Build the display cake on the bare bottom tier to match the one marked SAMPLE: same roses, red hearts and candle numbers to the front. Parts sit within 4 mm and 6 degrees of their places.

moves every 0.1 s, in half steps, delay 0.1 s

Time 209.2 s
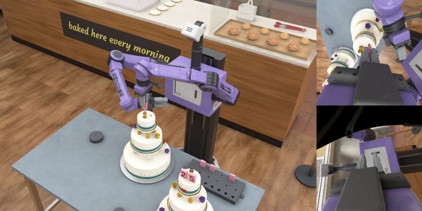C538 R510786619600500508500600500022e432760691 L478771591500600500556500583011e560734593

L502530501
L500528500
hold
L500508500
hold
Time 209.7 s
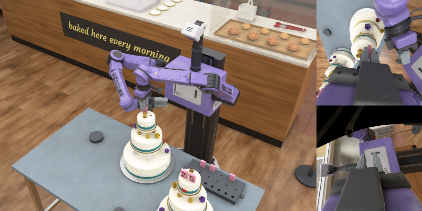C538 R510786619600500508500600500022e432760691 L478776591500600500556500583011e561735592

hold
L500500500500500500513
hold
hold
hold
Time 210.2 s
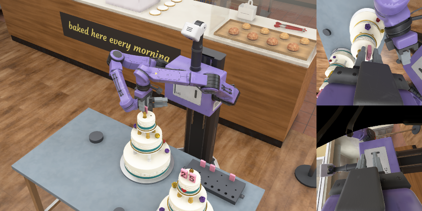C538 R510786619600500508500600500022e432760691 L478776591500600500556500583024e561735591

L502498501
L500486500
L502470501
L503450499
L511440498
L531450493
L556472487e551480479
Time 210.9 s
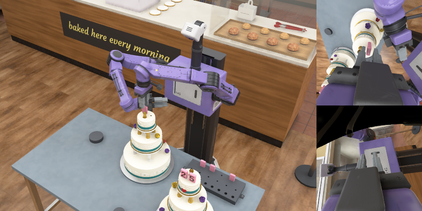C538 R510786619600500508500600500022e432760691 L479768591500600500556500583024e561732594

L583506480e585482453
L600534474e606490438
L603562473e611502436
L599582476e606514438
L592594478e597526443
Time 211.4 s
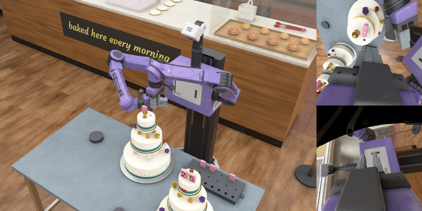C538 R510786619600500507500600500022e432760691 L497772586499600500556501583024e582731583

L590598479e591532447
L588600478e585538451
L587600480e583544457
L585600479e581548463
R500500500 L584600481e579552468
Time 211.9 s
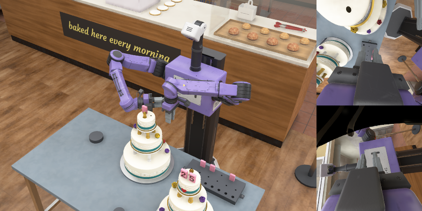C538 R510786619600500507500600500022e432760691 L516794581500600500556500583024e602739572

L584600481e579556473
L585600479e580560477
L585598479e580564482
L585598479e580568488
L584598481e581570495
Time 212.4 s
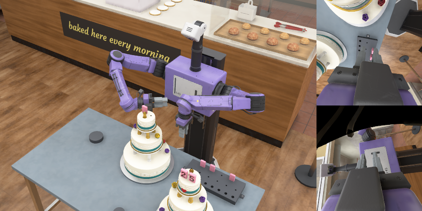C538 R510786619600500507500600500022e432760691 L534815577500600500556500583024e619753567

L584600481e581574501
L585598479e584578509
L585598479
L583594480
L575586484
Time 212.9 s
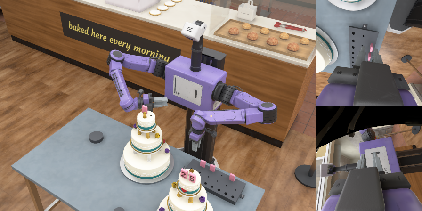C538 R510786619600500507500600500022e432760691 L551835573500600501556500583024e634766569

L558568488
L540546490
L521526495
hold
L503502499
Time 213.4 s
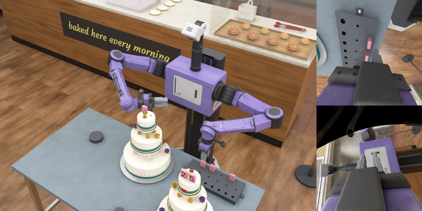C538 R510786619600500508500600500022e432760691 L563849570500600501556500583024e645778574

hold
hold
L500510500
L500522500
L500540500
L500552500
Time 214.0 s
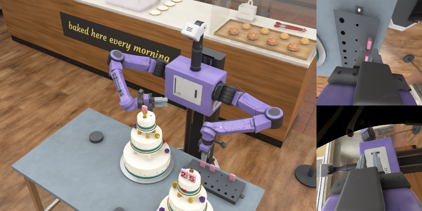C538 R510786619600500508500600500022e432760691 L563851570500600500556500583024e644778574

L498550499
L500540500
L500522500
L500510500
hold
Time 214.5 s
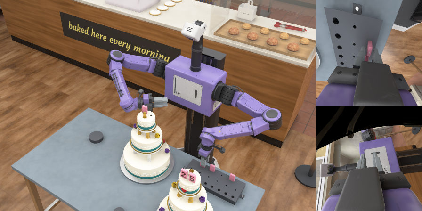C538 R510786619600500508500600500022e432760691 L563860570500600501556499583024e642778572

L500500500498500499476
hold
hold
hold
L500498500
